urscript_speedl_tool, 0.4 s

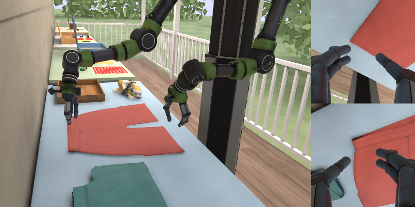R -335 453 1047, 0 100 0, -5 0 100, 47, tips 0 -33 145, 12 32 147, -12 32 147. L 103 454 1062, 0 100 0, -74 0 67, 47, tips 0 33 146, 12 -31 147, -12 -31 147. Base. Camera 598, 1 34 94, 100 -4 0

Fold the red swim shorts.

speedl(in_tool([0.001, -0.001, 0.105, 0.00, 0.00, 0.00]), a=5) # right
rq_move(158) # right
set_thumb([0.000, 0.000, 0.000]) # right
set_index([0.000, 0.000, 0.000]) # right
set_middle([0.000, 0.000, 0.000]) # right
speedl(in_tool([0.001, 0.001, 0.105, 0.00, 0.00, 0.00]), a=5) # left
rq_move(159) # left
set_thumb([0.000, 0.000, 0.000]) # left
set_index([0.000, 0.000, 0.000]) # left
set_middle([0.000, 0.000, 0.000]) # left
set_base([0.000, 0.000, 0.000])
